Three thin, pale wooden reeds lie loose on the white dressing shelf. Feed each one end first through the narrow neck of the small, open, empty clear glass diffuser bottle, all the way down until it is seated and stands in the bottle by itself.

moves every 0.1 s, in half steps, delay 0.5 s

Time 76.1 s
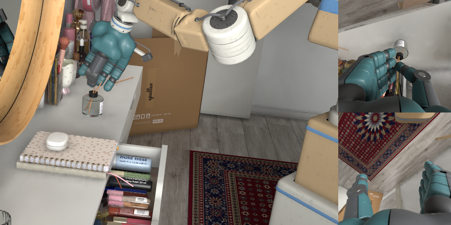C523 R584629756501600500426500433156t500404681i543593684m514593684r486593684l457593684e644564698 L460625593465591522472513405000t500515680i543492683m514492683r486492683l457492683e541568517

hold
hold
L507476510502496499500
L515456524503490498500
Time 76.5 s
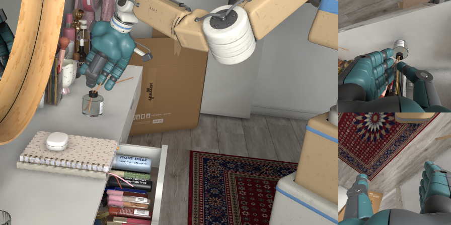C523 R584629756501600500426500433156t500404681i543593684m514593684r486593684l457593684e644564698 L460625593465591522472513405011t500521680i543484683m514484683r486484683l457484683e541568517

L529462548504480495500
L545484569506470491500
L550504580507466490500
L551516582509466489500
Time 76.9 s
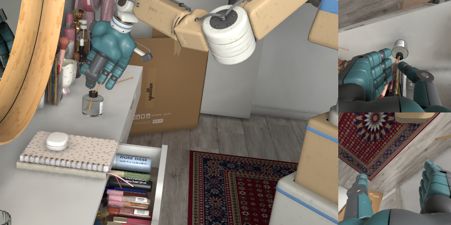C523 R584629756501600500426500433156t500404681i543593684m514593684r486593684l457593684e644564698 L461625593465591522472513405016t500523681i543481683m514481683r486481683l457481683e541568517

L549522578509464489500
L545522576507464490500
L539524575507466490500
L531524578509466489500
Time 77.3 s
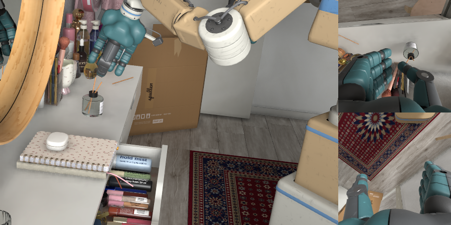C523 R584629756501600500426500433156t500404681i543593684m514593684r486593684l457593684e644564698 L467618605466592520489518402016t500523681i543481683m514481683r486481683l457481683e540571524

L524524579509466489500
L517524579507466490500
L510524579507466490500
L503522576507466490500
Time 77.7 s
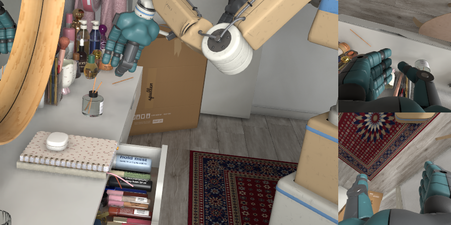C523 R584629756501600500426500433156t500404681i543593684m514593684r486593684l457593684e645564698 L477623622469594517518523404016t500523681i543481683m514481683r486481683l457481683e545583543

L498522576510466490500
L494522578510466490500
L492524572509468491500
L491524560507470493500
